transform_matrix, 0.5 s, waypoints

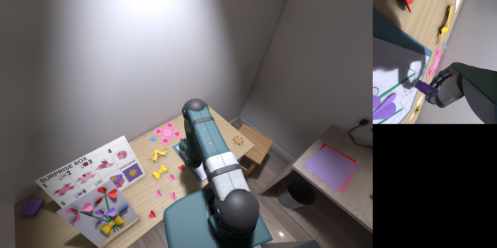R 560 -21 59, 66 -57 -49, 62 78 -7, 19, tips 16 30 124, 21 63 125, 4 64 125. Base. Camera 13 152 962, 61 -17 -78, -28 -96 0
matrix: -0.417 0.624 0.661 0.560 0.260 0.779 -0.570 -0.021 -0.871 -0.066 -0.487 0.059; gripper: 0.019; thumb: 0.016 0.030 0.124; index: 0.021 0.063 0.125; middle: 0.004 0.064 0.125
base: 0.000 0.000 0.000

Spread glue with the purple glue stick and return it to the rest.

matrix: -0.417 0.625 0.660 0.560 0.260 0.778 -0.572 -0.023 -0.871 -0.067 -0.487 0.061; gripper: 0.004; thumb: 0.017 0.047 0.119; index: 0.021 0.053 0.122; middle: 0.005 0.058 0.123
